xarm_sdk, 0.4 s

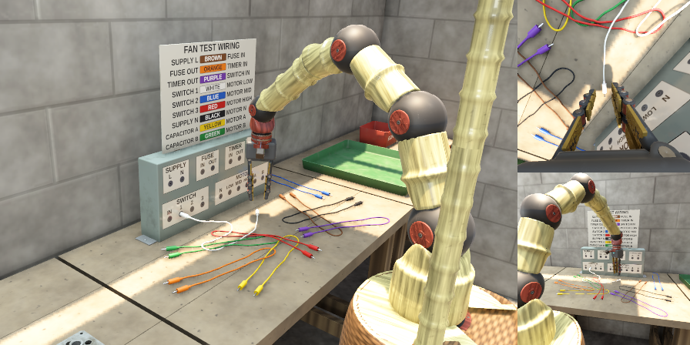R 657 -236 85, 3 -5 -100, 80 60 0, 34. Base. Camera -177 928 681, 55 -76 -35, -80 -60 4
arm.set_servo_cartesian([656.8, -236.1, 84.9, 180.0, 3.3, 126.9])
arm.set_gripper_position(217)
base.move(0.0, 0.0, 0.0)

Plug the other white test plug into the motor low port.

arm.set_servo_cartesian([657.5, -236.2, 57.3, 180.0, 3.3, 126.9])
arm.set_gripper_position(165)
base.move(0.0, 0.1, 0.0)
